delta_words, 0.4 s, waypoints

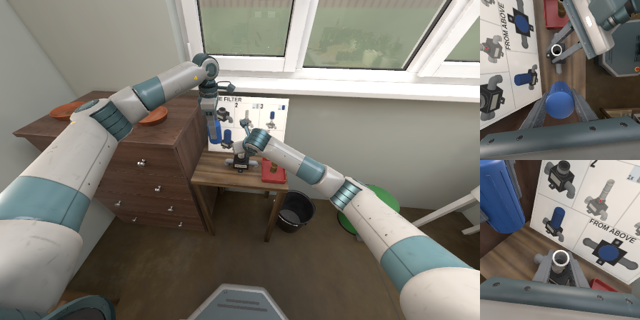R 1 523 599, -23 72 65, 94 0 33, 32. L -113 414 593, 1 100 0, -1 0 -100, 55. Camera 620, 0 71 71, 100 0 0

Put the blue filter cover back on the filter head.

R down 4 tipaway 0 close 32 L right 0 tipaway 0 close 10
